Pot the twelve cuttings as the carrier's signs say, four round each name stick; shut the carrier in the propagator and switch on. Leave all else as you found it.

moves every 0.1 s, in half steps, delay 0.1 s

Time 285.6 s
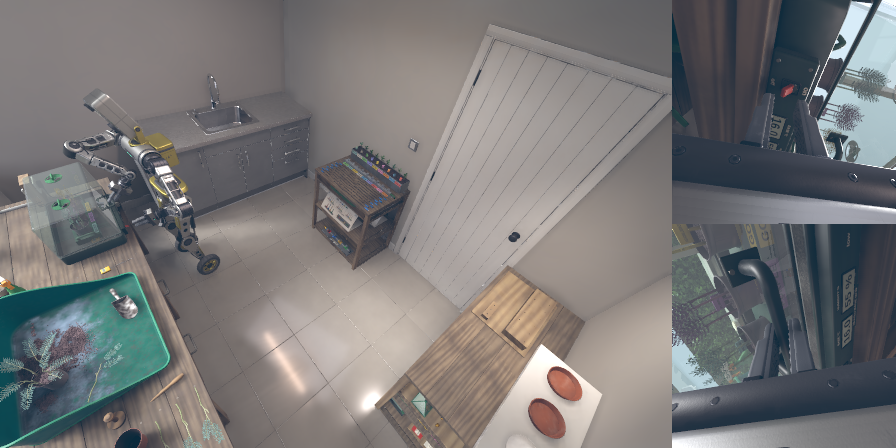C547 R177836571446562444547578541012e149759595 L212860551417514447489401491023e306812546

R503514503500500496500
R503512501
R503510501
R501508502499498498500
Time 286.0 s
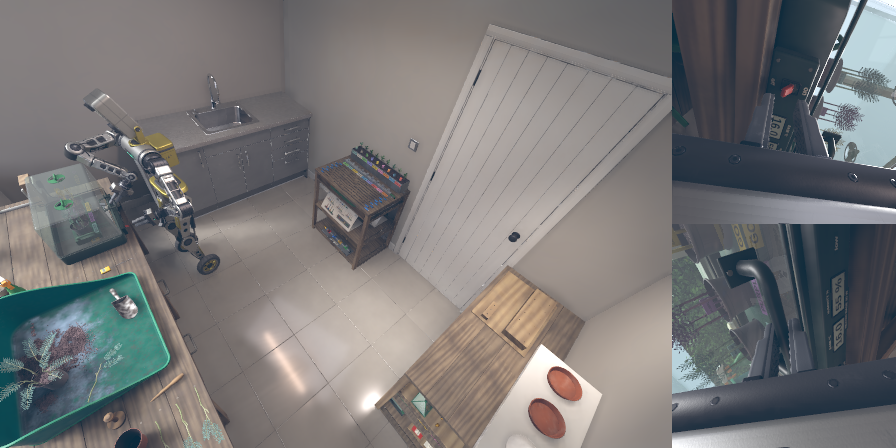C547 R178839571447564444548577542012e150761594 L212860551417514447489401491023e306812546

hold
R501502502
hold
hold
R500500500500500500500
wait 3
R500500500500500500523 L491502493
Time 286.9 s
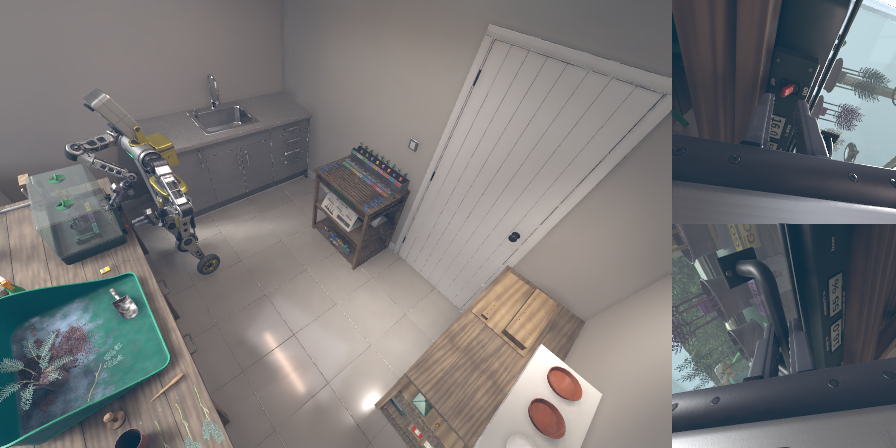C547 R178840571447564443548577542012e150762594 L212860551417514447489401491023e306812546

R501502502 L480504487
L471504481
L466504479
R503494503 L471500481
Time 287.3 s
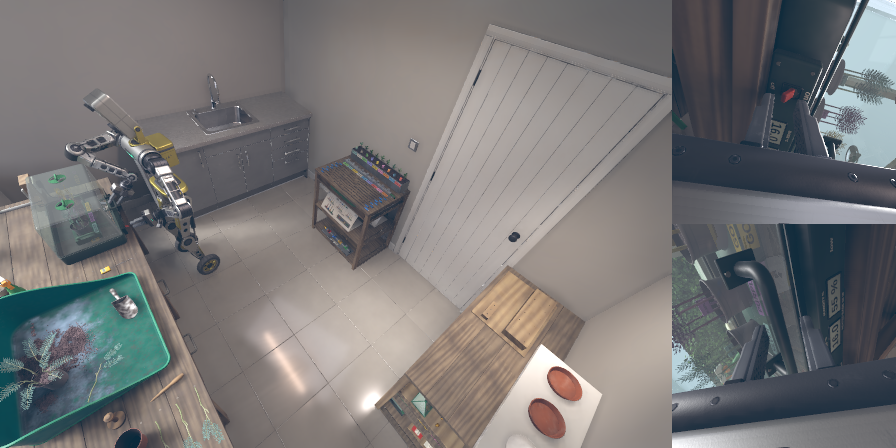C547 R178840572447564444548577542035e150762594 L208861549417514447489401491023e304813545

R508488510 L480494487
R515484516 L489482494
R517480517 L498478501
R515482516 L509476507
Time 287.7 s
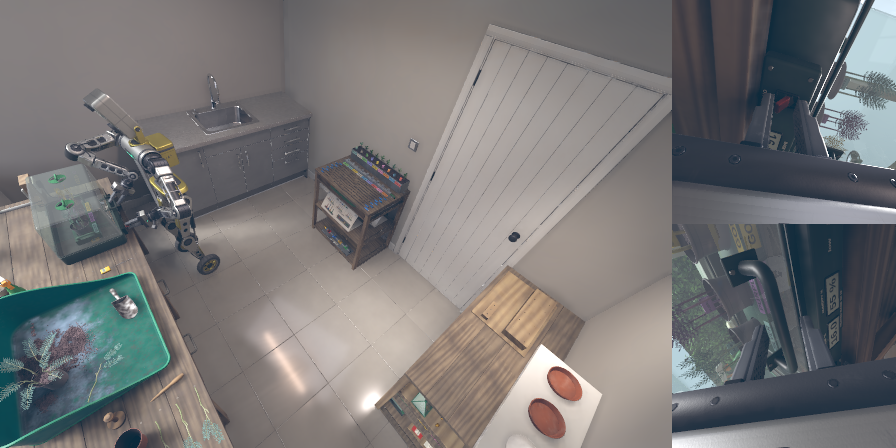C547 R179838573448564443548577542035e151762594 L203860546417514447489401491023e302814544

R511486513 L515474511
R505494507502500499500 L526482518
R501498502 L532492522
L531496520
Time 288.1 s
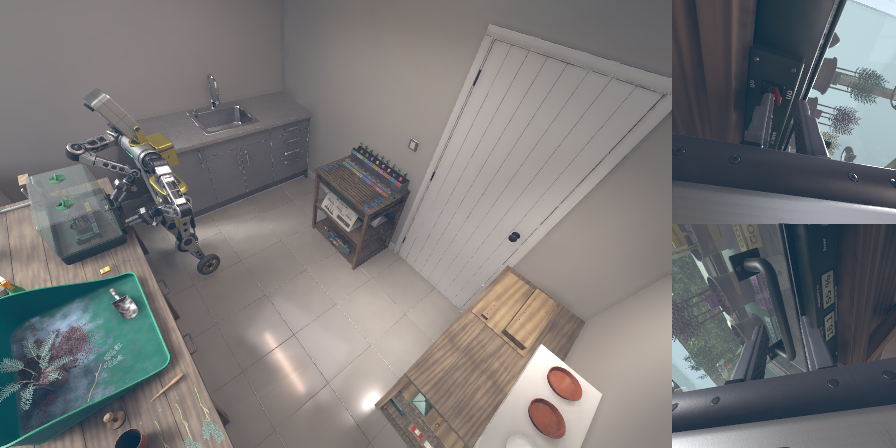C547 R182835576448564444549577542035e152761593 L207855548417514447489401491023e305811545

L524496516
L514496509
hold
hold
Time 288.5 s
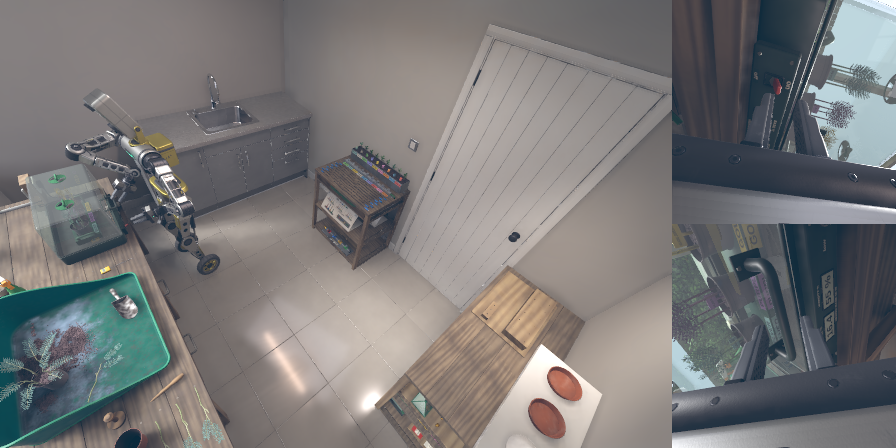C547 R182835576448564444549576542035e151761594 L212854552417514447489401491023e308809546

hold
B496500500
B486500500
B472500500
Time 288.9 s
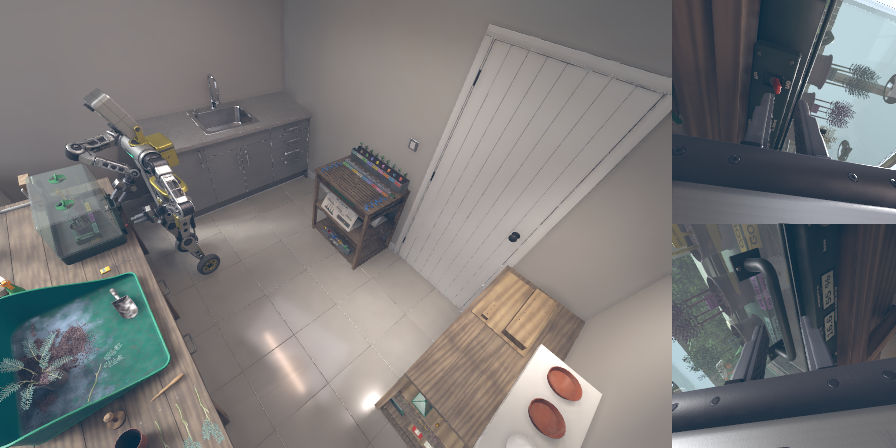C547 R182835576448564444549576542035e152761594 L212854552417514447489401491023e309809546

B458500500
B447500501
B441500501
B441500500
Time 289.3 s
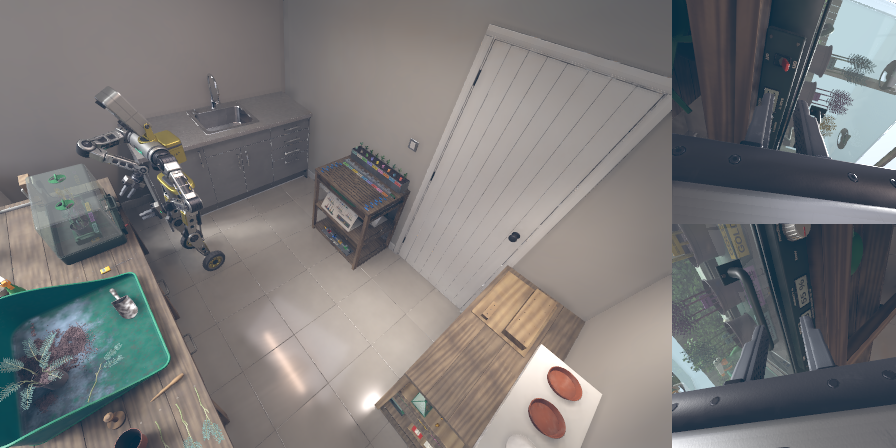C547 R192835589448564444549576542035e162761606 L222854564417514447489401491023e319809558

B445500500
B453500500
B465500501
B480500500
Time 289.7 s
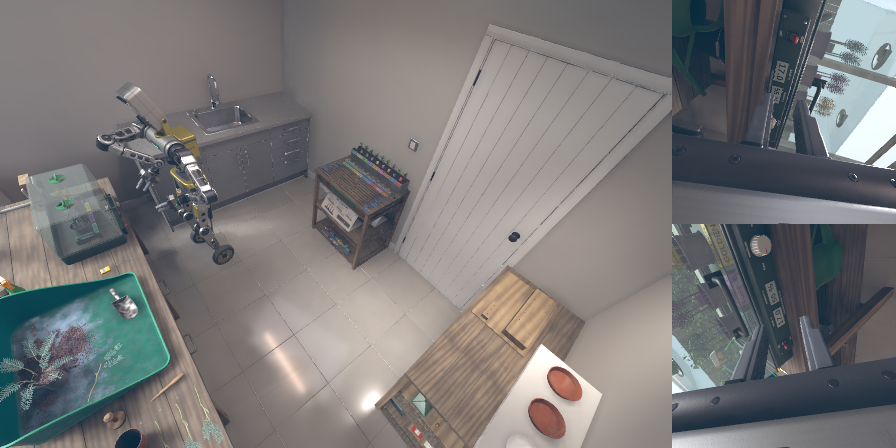C547 R208835607448564444549577542035e177761625 L238854583417514447489401491023e334809577

hold
hold
hold
L500500500
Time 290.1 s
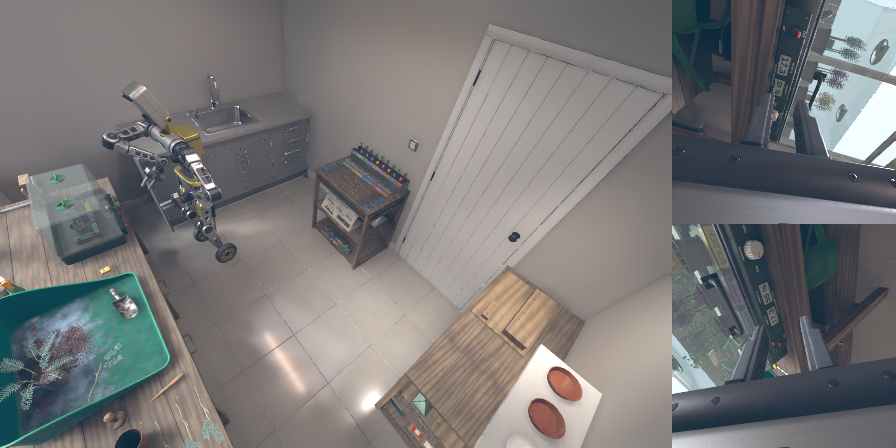C547 R211835611448564444549576542035e181761629 L241854587417514447489401491023e338809581

hold
hold
hold
hold
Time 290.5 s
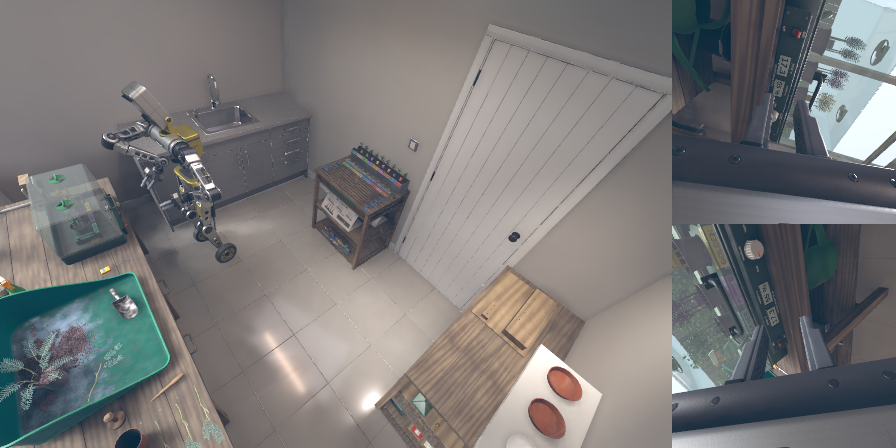C547 R211835611448564444549576542035e180761628 L241854586417514447489401491023e337809581

hold
hold
hold
hold
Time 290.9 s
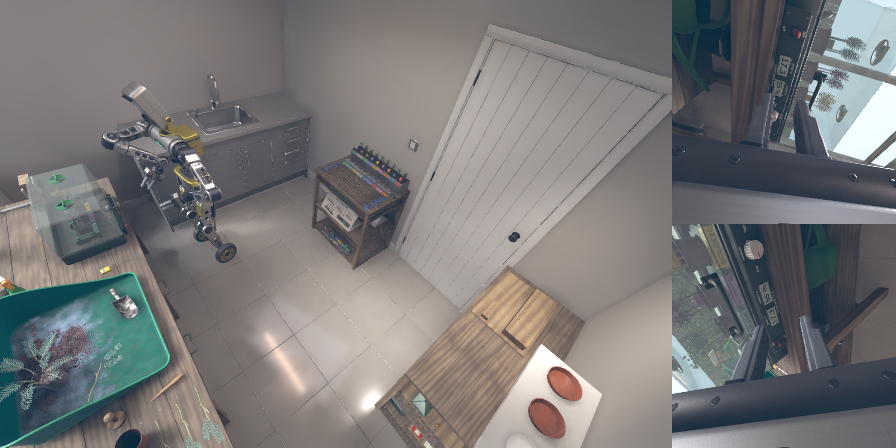C547 R211835611448564444549576542035e180761628 L241854587417514447489401491023e337809581

hold
hold
hold
hold
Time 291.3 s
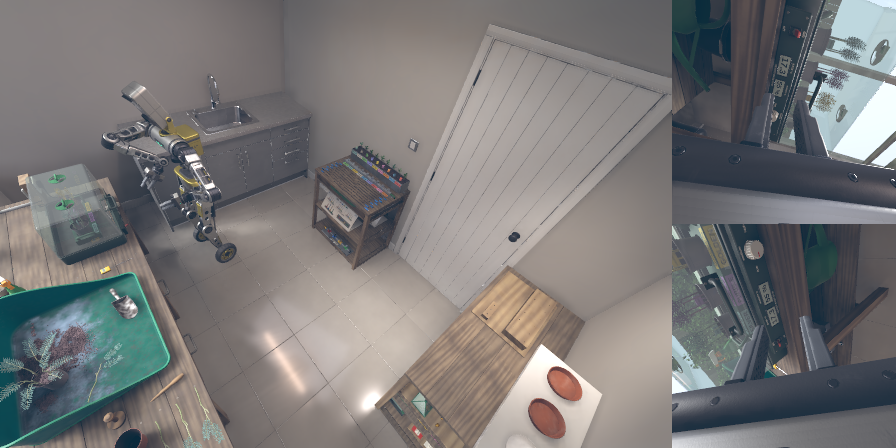C547 R211835611448564444549576542035e180761628 L241854587417514447489401491023e337809581

hold
hold
hold
hold
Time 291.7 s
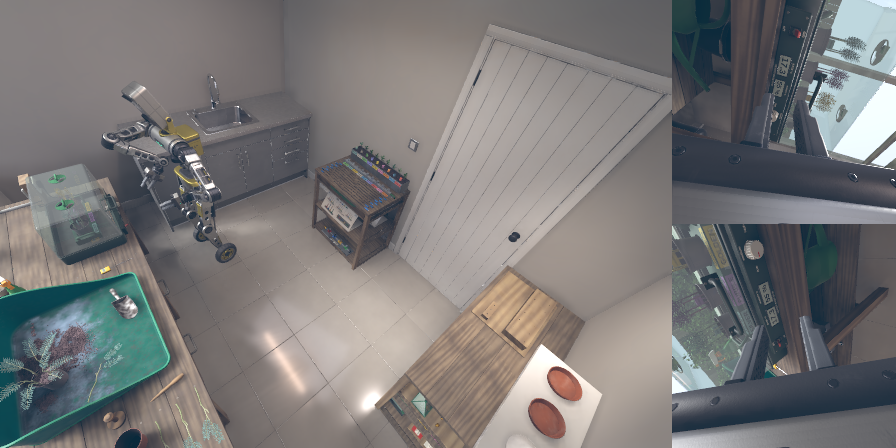C547 R211835611448564444549576542035e180761628 L241854587417514447489401491023e337809581

done
